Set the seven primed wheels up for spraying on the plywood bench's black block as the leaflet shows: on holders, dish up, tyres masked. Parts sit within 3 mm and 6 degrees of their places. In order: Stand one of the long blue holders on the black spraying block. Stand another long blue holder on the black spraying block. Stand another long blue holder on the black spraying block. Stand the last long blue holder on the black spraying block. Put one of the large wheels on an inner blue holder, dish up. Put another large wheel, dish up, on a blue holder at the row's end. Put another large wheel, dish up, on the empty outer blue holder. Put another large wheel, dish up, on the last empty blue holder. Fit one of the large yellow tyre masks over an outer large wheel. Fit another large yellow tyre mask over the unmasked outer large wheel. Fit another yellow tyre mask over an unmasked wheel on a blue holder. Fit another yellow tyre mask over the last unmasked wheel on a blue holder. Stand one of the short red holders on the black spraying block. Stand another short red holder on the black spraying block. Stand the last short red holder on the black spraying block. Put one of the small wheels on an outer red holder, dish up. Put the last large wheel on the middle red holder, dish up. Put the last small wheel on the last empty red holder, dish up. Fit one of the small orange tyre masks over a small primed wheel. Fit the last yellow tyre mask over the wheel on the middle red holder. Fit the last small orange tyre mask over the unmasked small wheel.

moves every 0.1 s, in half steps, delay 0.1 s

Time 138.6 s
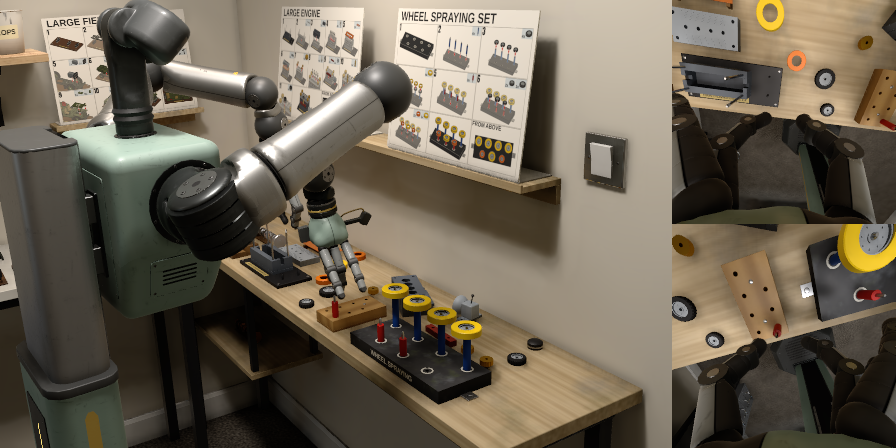C518 R493649625512599502533498405039t500470645i523602629m500528646r477603629e517545566 L467636687509599508556502417027t500523645i523398630m500478647r477398629e390545694

R497516500r500503498
hold
R500502497r500501498
hold
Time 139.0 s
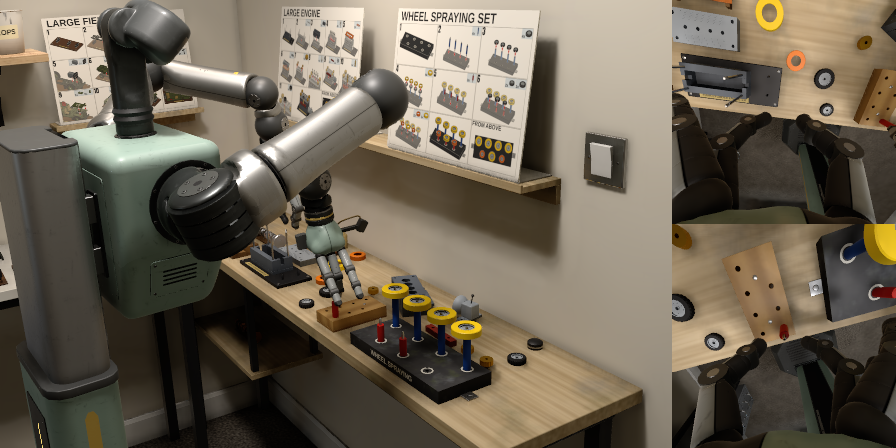C518 R492653627512599503533498405039t500470645i523602629m500528646r477602630e516548569 L467636686509599508556502417027t500523645i523398630m500478647r477398629e390545694

R500498497
Rr500501500
Rr500499501
Rr500500501
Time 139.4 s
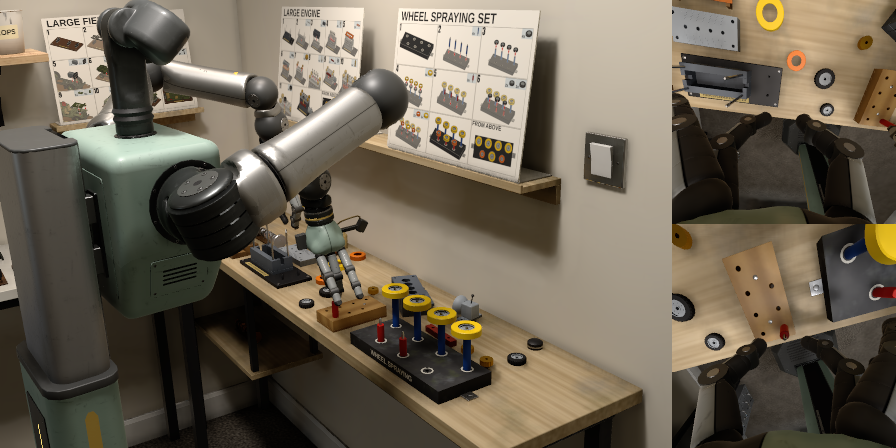C518 R492653627512599503533499406039t500470645i523602629m500528646r477603628e516548569 L467636686509599508556502417027t500523645i523398630m500478647r477398629e390545694

R501498496
hold
hold
hold
R500518497t500503500i500501500m500497500
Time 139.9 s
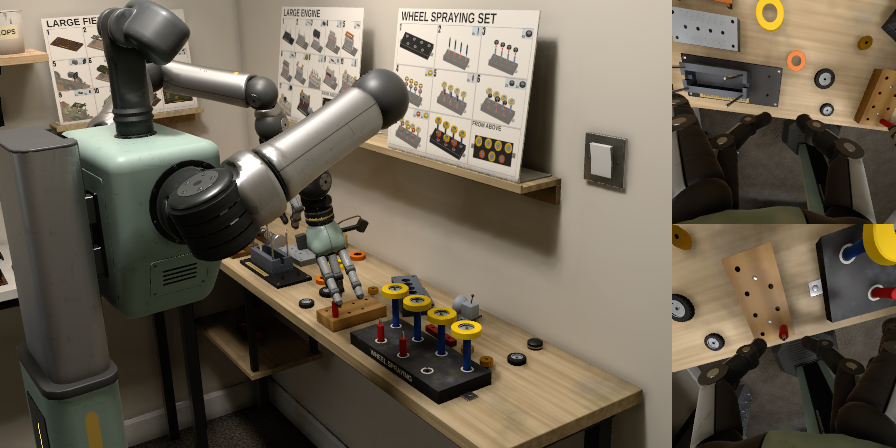C518 R492653627512599503533499406039t500470645i523602629m500528646r477603629e516548568 L467636686509599508556502417027t500523645i523398630m500478647r477398629e390545694

R501536496t500505500m500496500
R500538497m500496500
R500530497t500505500i500499501m500496500
R500520497t500505500m500496500
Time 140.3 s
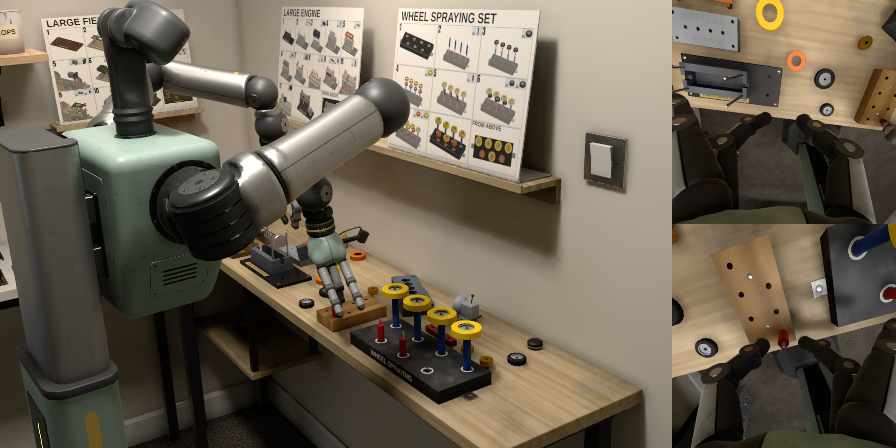C518 R492660627512599503533499405032t500474645i523603629m500524646r477603629e517551570 L467636686509599508556502417027t500523645i523398630m500478647r477398629e390545694

R498508496m500496500
Rt500505500m500496500
R500500497t500504500m500496500
Rt500504500m500496500
